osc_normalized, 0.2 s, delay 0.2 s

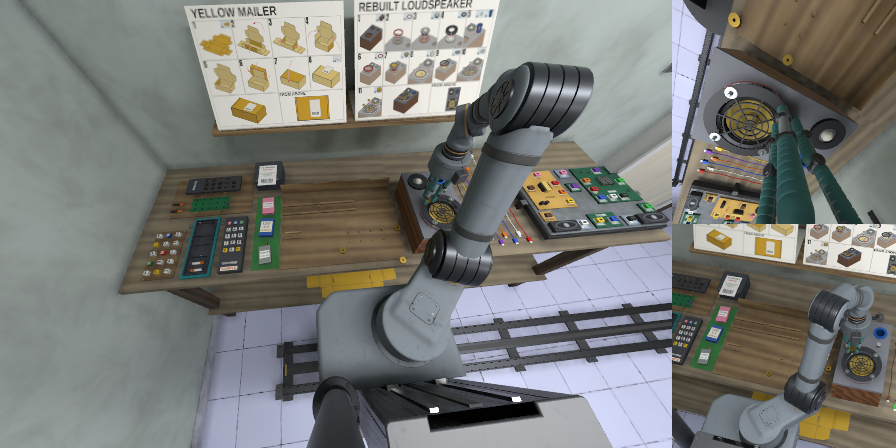R 467 -212 991, -1 0 -100, 32 95 0, 22. Base. Camera 8 161 1614, 52 -5 -85, -10 -100 0

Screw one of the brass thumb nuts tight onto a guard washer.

[0.000, 0.000, 0.000, -0.001, 0.000, 0.300, 0.46, 0.000, 0.000, 0.000]
